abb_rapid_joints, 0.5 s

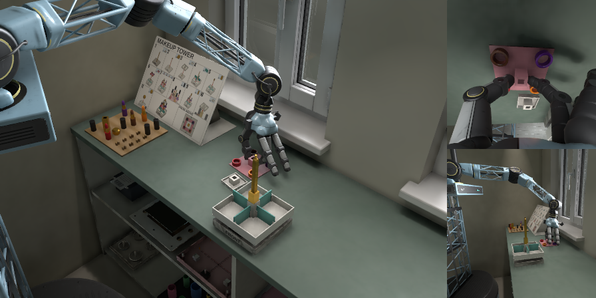R joints -35 90 -51 70 63 61 49, 785 77 37, -19 -10 -98, 30 -95 4, 25, tips 0 -26 176, 30 124 157, 0 22 178, -30 125 157. Torso joints 706. Base. Camera 165 -1034 1009, 33 73 -59, 91 -41 0
MoveAbsJ [-34.8,90.0,-51.1,69.8,62.5,61.4,49.2], vmax, fine, tool0;
g_MoveTo 24.9;
Set_thumb [0.0,-26.1,175.6];
Set_index [30.3,124.5,157.1];
Set_middle [0.0,22.1,178.2];
Set_ring [-30.3,124.7,157.0];
Set_torso [706.2];
Set_base [0.0,0.0,0.0];

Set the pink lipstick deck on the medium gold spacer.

MoveAbsJ [-35.9,88.1,-52.7,72.1,62.9,62.9,48.1], vmax, fine, tool0;
g_MoveTo 4.7;
Set_thumb [0.0,-5.2,167.9];
Set_index [30.3,115.8,164.3];
Set_middle [0.0,-8.8,163.8];
Set_ring [-30.3,114.7,165.5];
Set_torso [710.5];
